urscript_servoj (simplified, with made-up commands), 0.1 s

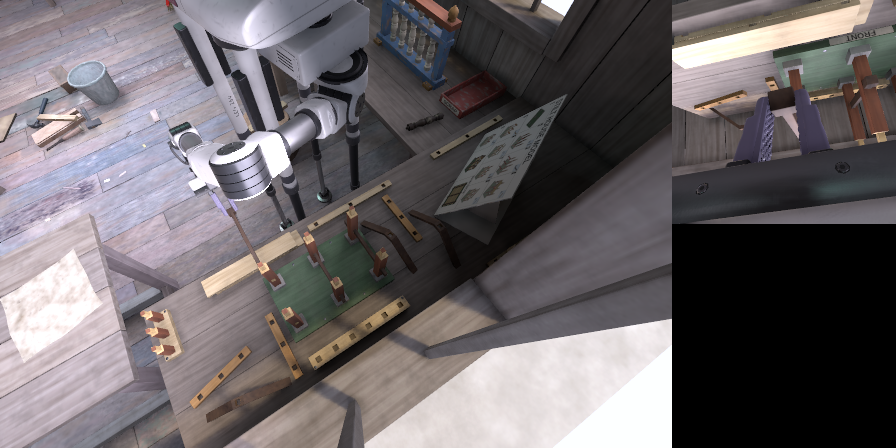R joints 69 110 110 120 87 106 7, 153 -381 182, 66 -14 -73, 19 98 -2, 21. Torso joints 668. Base. Camera 713 -411 956, -35 26 -90, 68 73 -6
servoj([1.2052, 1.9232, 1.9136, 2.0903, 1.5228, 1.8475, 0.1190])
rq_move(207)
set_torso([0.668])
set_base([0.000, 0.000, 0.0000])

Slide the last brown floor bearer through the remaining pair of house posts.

servoj([1.2333, 1.8441, 2.0058, 2.0696, 1.6116, 1.8011, 0.0822])
rq_move(255)
